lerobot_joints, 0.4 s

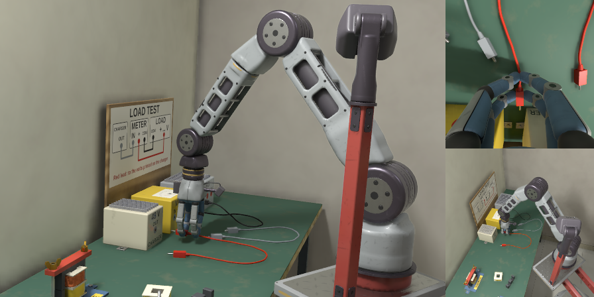R joints -20 33 112 1 34 -111, 783 176 32, 0 1 -100, -65 76 1, 0, tips 19 -6 147, 18 6 148, -18 12 146, -18 -13 146. Torso joints 357. Base. Camera -388 990 492, 78 -61 -16, -61 -79 6
{"j1.pos": -19.8, "j2.pos": 33.3, "j3.pos": 112.1, "j4.pos": 0.8, "j5.pos": 34.4, "j6.pos": -111.0, "grip.pos": 0, "thumb_x.pos": 18.5, "thumb_y.pos": -5.7, "thumb_z.pos": 147.3, "index_x.pos": 18.4, "index_y.pos": 5.9, "index_z.pos": 147.7, "middle_x.pos": -18.4, "middle_y.pos": 12.0, "middle_z.pos": 146.4, "ring_x.pos": -18.4, "ring_y.pos": -12.8, "ring_z.pos": 146.2, "t1.pos": 357.1, "forward.pos": 0.0, "left.pos": 0.0, "turn_left.pos": 0.0}

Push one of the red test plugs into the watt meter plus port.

{"j1.pos": -13.8, "j2.pos": 32.2, "j3.pos": 107.0, "j4.pos": 0.2, "j5.pos": 41.1, "j6.pos": -113.5, "grip.pos": 0, "thumb_x.pos": 18.5, "thumb_y.pos": 29.1, "thumb_z.pos": 122.7, "index_x.pos": 18.4, "index_y.pos": -40.1, "index_z.pos": 108.0, "middle_x.pos": -18.4, "middle_y.pos": -33.4, "middle_z.pos": 112.5, "ring_x.pos": -18.4, "ring_y.pos": 31.5, "ring_z.pos": 113.4, "t1.pos": 357.1, "forward.pos": 0.0, "left.pos": 0.0, "turn_left.pos": 0.0}
